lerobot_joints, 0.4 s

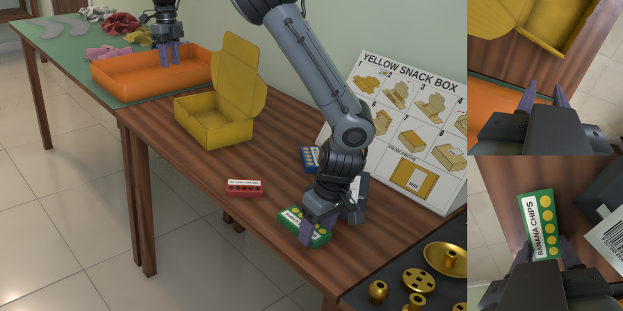R joints 5 48 -41 39 -44 0 -42, 219 -553 18, -1 14 -99, 99 11 0, 55. L joints -7 45 -41 111 -55 -50 35, 211 193 161, 0 -15 -99, -94 -33 5, 36. Torso joints 683. Base. Camera -334 -1101 666, 45 73 -52, 86 -51 4
{"right_j1.pos": 5.3, "right_j2.pos": 47.8, "right_j3.pos": -40.9, "right_j4.pos": 39.0, "right_j5.pos": -43.7, "right_j6.pos": 0.5, "right_j7.pos": -41.7, "right_grip.pos": 58, "left_j1.pos": -7.1, "left_j2.pos": 44.8, "left_j3.pos": -41.2, "left_j4.pos": 111.0, "left_j5.pos": -55.0, "left_j6.pos": -50.3, "left_j7.pos": 34.9, "left_grip.pos": 38, "t1.pos": 682.9, "forward.pos": 0.0, "left.pos": 0.0, "turn_left.pos": 0.0}

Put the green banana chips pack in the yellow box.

{"right_j1.pos": 1.2, "right_j2.pos": 50.6, "right_j3.pos": -38.8, "right_j4.pos": 45.3, "right_j5.pos": -43.5, "right_j6.pos": -0.6, "right_j7.pos": -39.2, "right_grip.pos": 55, "left_j1.pos": -7.2, "left_j2.pos": 44.7, "left_j3.pos": -41.3, "left_j4.pos": 111.0, "left_j5.pos": -54.9, "left_j6.pos": -50.4, "left_j7.pos": 34.8, "left_grip.pos": 38, "t1.pos": 683.0, "forward.pos": 0.0, "left.pos": 0.0, "turn_left.pos": 0.0}
